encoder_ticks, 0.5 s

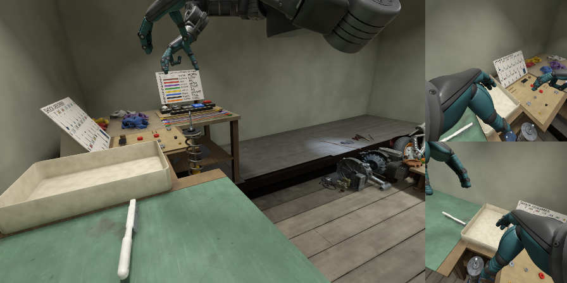R joints 103 44 -117 122 46 -50 105, 504 -61 1185, 0 34 -94, 100 0 0, 96, tips 15 -12 123, 23 105 124, 6 106 126, -10 40 66. L joints 41 33 -29 102 64 -75 28, 576 110 1249, -16 -47 -87, -94 34 -1, 91, tips 15 6 124, 21 -99 125, 4 -100 125, -13 -99 121. Torso joints 571. Base. Camera 697 738 1182, -33 -88 -35, -93 37 -7
3218,2546,711,3432,2567,1482,3248,96,15,-12,123,23,105,124,6,106,126,-10,40,66,2519,2427,1715,3206,2778,1195,2368,91,15,6,124,21,-99,125,4,-100,125,-13,-99,121,571,0,0,2048

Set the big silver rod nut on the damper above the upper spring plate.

3219,2545,712,3431,2568,1483,3246,96,15,-12,124,23,105,125,6,105,125,-10,40,66,2522,2426,1715,3203,2778,1194,2367,91,15,6,124,21,-100,125,4,-100,125,-13,-99,122,571,56,0,2049
